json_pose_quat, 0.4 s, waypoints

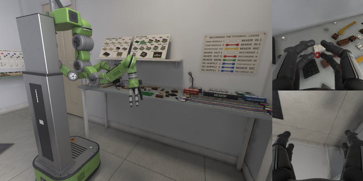R 64 -648 841, -1 -20 -98, 98 21 -5, 126, tips 18 -74 147, 18 74 147, -18 74 147, -18 -74 147. L 622 -184 911, 78 -39 -50, -44 -90 0, 12, tips 18 14 147, 18 -14 147, -18 -15 147, -18 15 147. Base. Camera -643 -967 1107, 88 41 -24, 42 -91 2
{"right": {"position": [0.064, -0.648, 0.841], "rotation": [0.062, 0.623, 0.775, -0.082], "gripper": 0.126, "thumb": [0.018, -0.074, 0.147], "index": [0.018, 0.074, 0.147], "middle": [-0.018, 0.074, 0.147], "ring": [-0.018, -0.074, 0.147]}, "left": {"position": [0.622, -0.184, 0.911], "rotation": [0.115, 0.843, -0.198, 0.486], "gripper": 0.012, "thumb": [0.018, 0.014, 0.147], "index": [0.018, -0.014, 0.147], "middle": [-0.018, -0.015, 0.147], "ring": [-0.018, 0.015, 0.147]}, "base": [0.000, 0.000, 0.000]}

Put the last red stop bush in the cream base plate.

{"right": {"position": [0.063, -0.649, 0.841]}, "left": {"position": [0.622, -0.185, 0.911], "rotation": [0.114, 0.843, -0.198, 0.486], "thumb": [0.018, 0.015, 0.147], "middle": [-0.018, -0.010, 0.145], "ring": [-0.018, 0.010, 0.145]}, "base": [-0.046, 0.098, 0.000]}
